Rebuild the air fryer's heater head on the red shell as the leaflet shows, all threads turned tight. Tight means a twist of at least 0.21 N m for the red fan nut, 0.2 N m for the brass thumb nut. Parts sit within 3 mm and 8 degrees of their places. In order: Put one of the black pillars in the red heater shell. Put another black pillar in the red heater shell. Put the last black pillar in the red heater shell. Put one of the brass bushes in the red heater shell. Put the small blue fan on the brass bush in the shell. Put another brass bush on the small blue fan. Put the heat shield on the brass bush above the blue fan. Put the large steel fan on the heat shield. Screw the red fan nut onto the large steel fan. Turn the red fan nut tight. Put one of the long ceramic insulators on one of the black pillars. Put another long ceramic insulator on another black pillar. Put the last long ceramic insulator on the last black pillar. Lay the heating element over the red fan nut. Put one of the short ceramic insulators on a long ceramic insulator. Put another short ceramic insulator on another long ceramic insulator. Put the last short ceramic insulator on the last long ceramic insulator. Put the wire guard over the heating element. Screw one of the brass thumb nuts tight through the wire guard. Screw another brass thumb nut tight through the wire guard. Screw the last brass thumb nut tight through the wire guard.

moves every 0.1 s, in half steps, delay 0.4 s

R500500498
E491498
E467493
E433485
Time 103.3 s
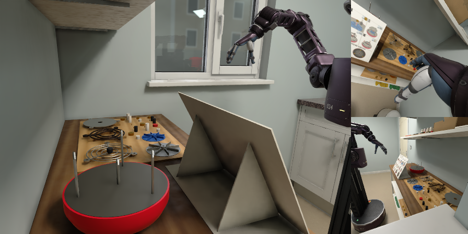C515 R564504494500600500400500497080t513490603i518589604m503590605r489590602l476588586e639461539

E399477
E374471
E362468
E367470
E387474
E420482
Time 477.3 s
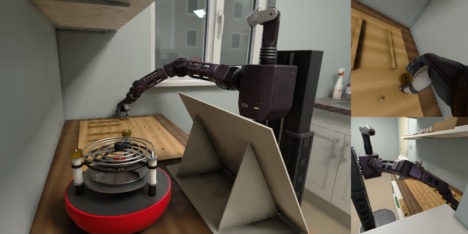C515 R419589572498600495405500532036t512513605i520562605m505561606r491533556l482533550e503515570

Rt500506500i500495500m500494500
Rt500506500i500494500m500498500
Rt500501499i500494500m500499499
R503494498t500506498i500498499m500495498
R503484498t501514496i499496498m499492497r500500498l501500499
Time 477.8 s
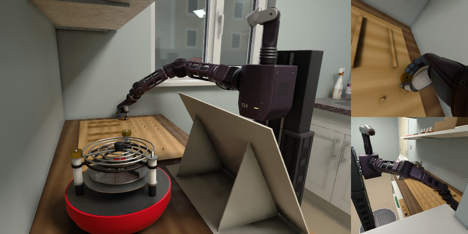C515 R420590572498600495405500532022t513519605i520555606m505554606r491533556l482533550e503516570

R503470498500498500500t502521494i499493497m499490496l501500498
R504452495500496500500t502521494i499491497r500500497
R508432486500488500500l501500498
R513414471501478502500r500500498l500500498
R521406457501470502500r500500498l500500498
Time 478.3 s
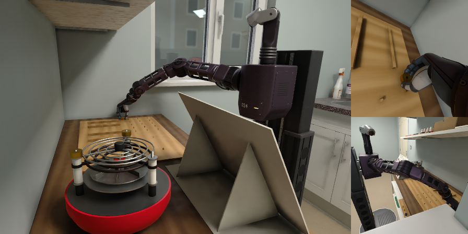C515 R420587572498600495405500531019t513521604i520553605m505552606r491533555l482533549e504514571

R526402447501464502500r500500498l500500498
R529406440502462499500
R530406433502460499500i498490497r500500498l500501498
R529408429502460499500
R527412425499462498500
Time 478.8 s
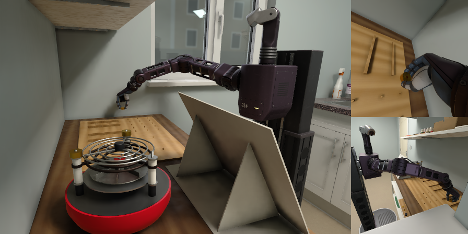C515 R423568565498600495401499513018t513522604i521553605m505552606r492533551l482533546e511509578

R522414424499464498500r500501498l500501499
R516416422499464498500
R510428431499468498500
R506446448497474499500
R502468468497484499500
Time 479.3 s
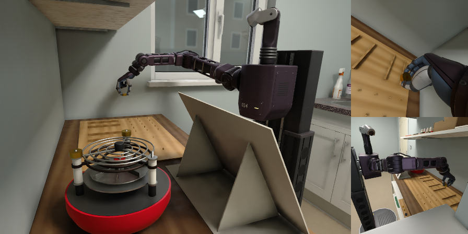C515 R429546548500600496402499481018t513522604i521553605m505552606r492533549l482534544e514503579

R502486485r500501499
R502496496500498500500
hold
hold
B500501501
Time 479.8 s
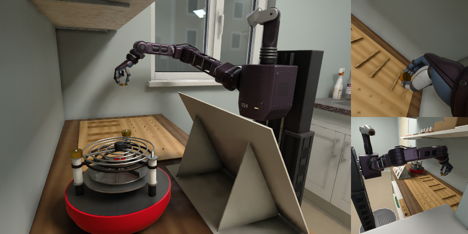C515 R430534537502600495407500463018t513522604i521553605m505552606r492534548l482535543e512497574

Ri498490496r500501500 B501504506
B503512517
B506521531
B508530544
B509536555
B510543564
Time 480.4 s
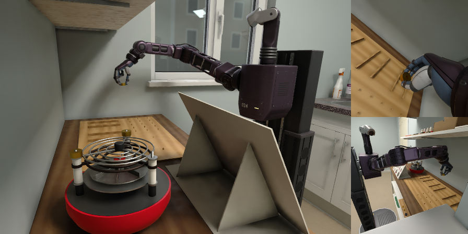C515 R430535535502600495408500462018t513521604i520553605m505552606r492535547l482535543e511497570

B511548572
B512552577
B512555582
B512556582
B512554580
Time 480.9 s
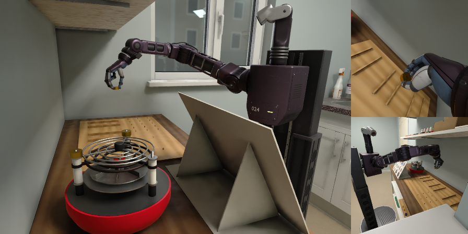C515 R433535486503600496416500446018t513521604i520553605m505552606r492536547l482535543e506497533

B511551577
B510547571
B510542562
B509536553
B507528543
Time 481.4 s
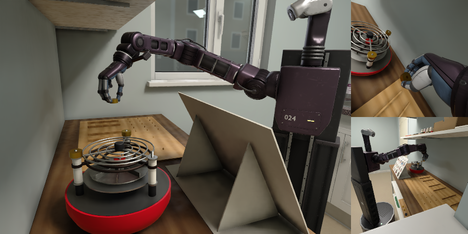C515 R455534412504600497435500424018t513521604i520553605m505552606r492536547l482535543e512497478

B505520530
R501498504 B503510516
hold
hold
hold
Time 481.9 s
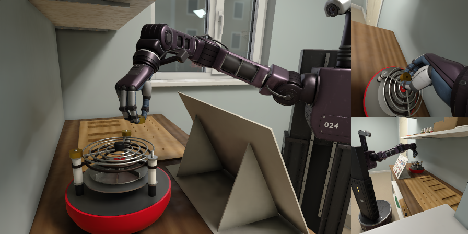C515 R482534367504600498451500413018t513521604i520553605m505552606r492536547l482535543e524498446

hold
hold
hold
hold
Ri498489496
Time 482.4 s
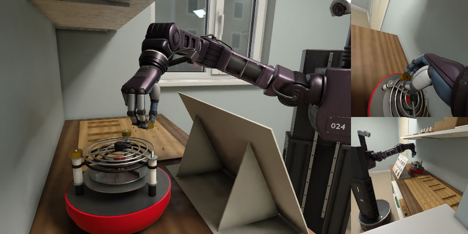C515 R484535365505600497452500412018t513521604i520553605m505552606r492536547l482535543e524497445

hold
hold
R502518498
R503538496
R503552496
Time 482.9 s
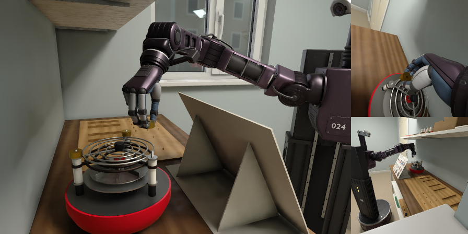C515 R484535364504600497452500412018t513521604i520553605m505552605r492536547l482535543e524497445

R503548496
R502530498
hold
hold
R504498501
hold
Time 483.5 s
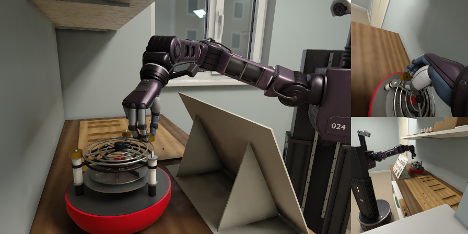C515 R484544363504600498453500412018t513521604i520553605m505552605r492536547l482535543e523501445

R508502503
R517506509500498502500
R521510511
R515512508
R506512503
R499510496m501492497
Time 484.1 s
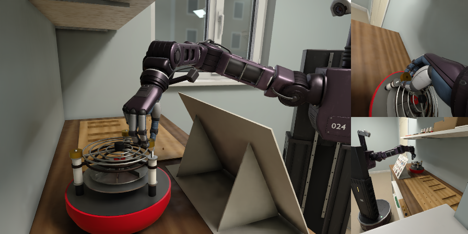C515 R485545364504600497453500412018t513521604i520553605m505552605r492536547l482535543e523502446

R499510496
R502508498
R504506503
hold
R504500501
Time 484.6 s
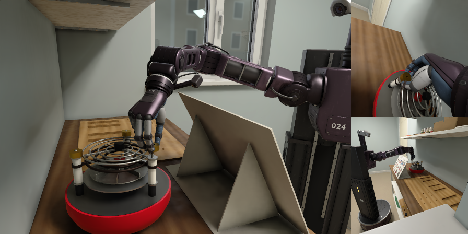C515 R487548365504600497453499412018t513521604i520553605m506552606r492536547l482535543e523503448

hold
hold
R504502501t501510498i498494499m499496499
R503506505500500498500t501500500i500499500m500499500
R493508517t500498500i500502500m500502500
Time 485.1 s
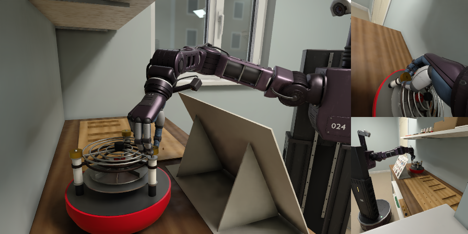C515 R487549365504600497453499412018t512521604i520553605m506552606r492536547l482535543e523504448

R482504528t500497500i500503500m501503500
R476500514i500501499m500502499
R484498487t500499500
R520498463i499497499
R557500458t500501500m500503500r500499503l500499503
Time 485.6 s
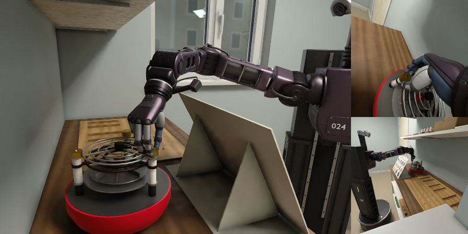C515 R486550366504600497453500412023t512520605i521557606m506554606r492536547l482535543e522506449

R561498487t501502500i499500500m499503500
R538498516t505507500
R486500538m499500500r500500502l500500501
R447500541t501501500l500500501
R441502517i500501501m499496499r500500502l500500501
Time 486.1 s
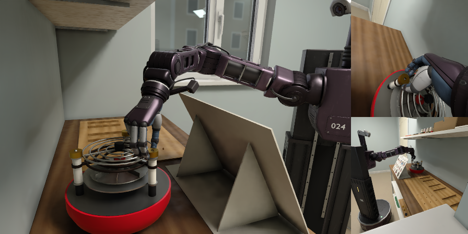C515 R489551362505600498453500412029t509515605i520557605m506557606r492535549l482534545e523502446

R465502489i499497500l500500501
R518498464r500500502l500500501
R557496458r500499503l501499503
R563498485
R538498514t506506500
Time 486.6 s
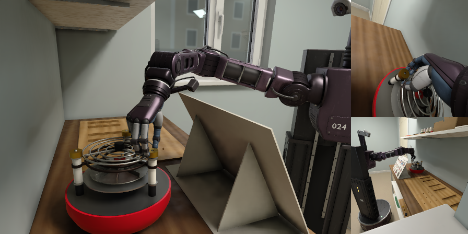C515 R483551367505600497453500412025t513521605i520559606m505558606r492535552l481534547e522505447

R488500539t502504500
R447500541t500501500
R443502518
R465502489m500495498
R518498464m500499499
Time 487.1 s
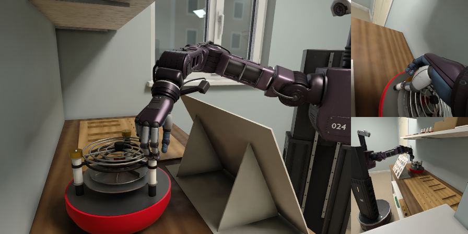C515 R491550364504600497453500412025t513520605i520558606m505559606r492534555l482533550e523504450

R557498458
R563498485
R538498514t506506500
R486500536
R447500541t501501500
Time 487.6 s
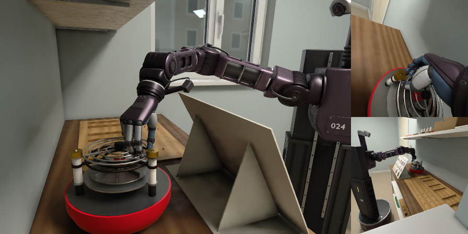C515 R485551364505600498453500412027t508518605i520558606m505557605r492534555l482533550e523502445

R441502517
R465502489m500495499
R518498464m500499500
R559498458
R563498485
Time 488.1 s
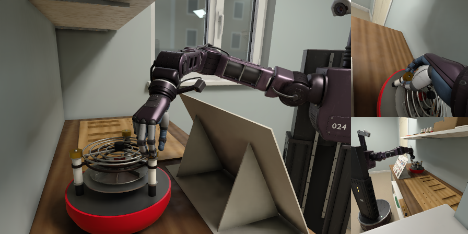C515 R485551367505600497453500411027t513521605i521562606m505560605r492534555l482533550e522505449

R538498514t506506499e501502531
R486500538e497518534
R447500541t500501500
R441502517
R465502489m499495499
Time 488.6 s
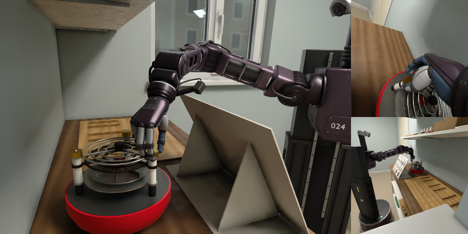C515 R491551363504600498453500412025t513520605i520558606m505558605r492534555l482533550e523501448

R518498464m500499500
R557496458
R561498485
R538498514t507505500
R488500537t503503499
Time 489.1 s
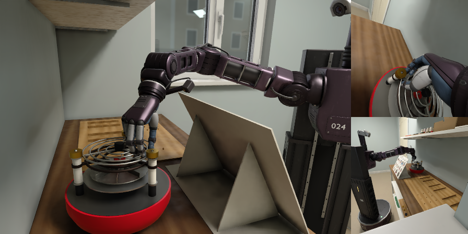C515 R483551365505600498453500412024t512520605i520558606m505557605r492534555l482533550e523502445

R447500541t501501500
R441502517
R463502490t499500500m499495499
R505498479m500499500
R537496485
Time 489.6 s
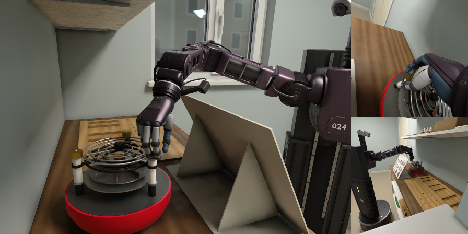C515 R489551366504600497453499411027t513521604i520558606m506563606r492534555l482533550e523503450

R535498497
R518498501t503501500
hold
hold
hold
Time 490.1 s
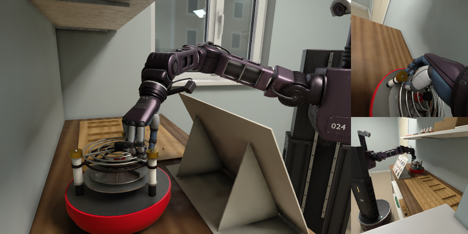C515 R486551365504600498453500412025t511520605i520558606m505558605r492534555l482533550e523502447

R492498515
R480498525
R474500512
R486500488
R522498465
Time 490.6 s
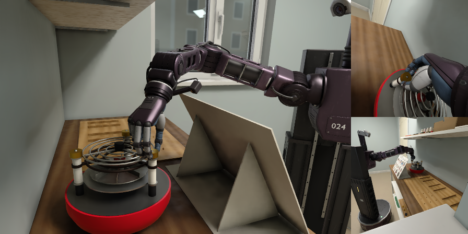C515 R487551365505600498453500412024t513521605i520558606m505558605r492534555l482533550e523502448

R555498460
R559498485
R537498512
R489500535
R450502539
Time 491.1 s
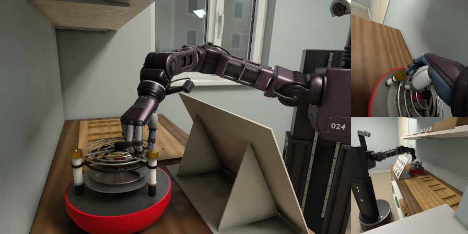C515 R485551364504600498453500412027t509518605i520558606m505558605r492534555l482533550e523501445

R445502518m499497499
R467502491m499496499
R517498466
R557498460
R559498485e507478505
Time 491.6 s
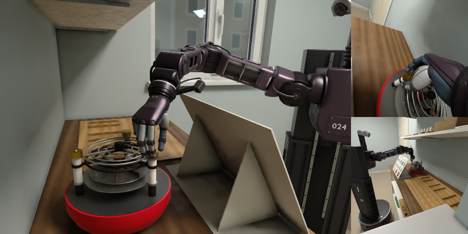C515 R485551367505600497453500411027t513521605i520561606m506560606r492534555l482533550e523503449

R537496512e504494527
R487498534m500501500
R450502539
R445502518m500497499
R469502489m500496499
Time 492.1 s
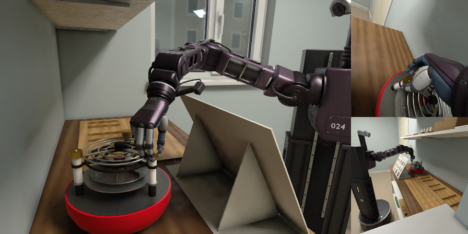C515 R491551363504600498453500412025t512519605i520558606m505557605r492534555l482533550e524499447

R517498466m500499500
R554498462
R559498485
R537498512
R489500535
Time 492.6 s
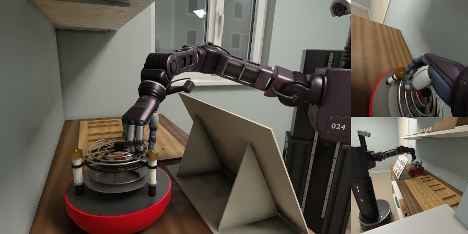C515 R483551366505600498453500412024t513521604i520558606m505558605r492534555l482533550e523501445

R450502539
R445502518
R467502491m499496499
R517498466
R556498462
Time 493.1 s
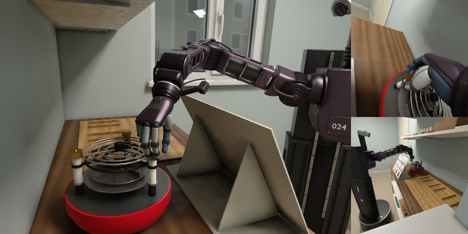C515 R489551366504600497453499411027t513521605i520558606m506562606r492534555l482533550e523502449

R561498485
R537498512
R487500532
R450500539
R445502518m500497499
